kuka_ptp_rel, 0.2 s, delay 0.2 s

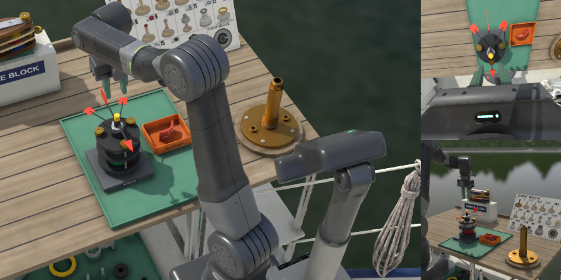R joints -17 31 73 0 75 17, 576 88 311, 0 0 -100, -1 -100 0, 32. Torso joints 522. Base. Camera -601 515 1580, 56 -34 -76, -46 -89 6

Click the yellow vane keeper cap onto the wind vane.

END
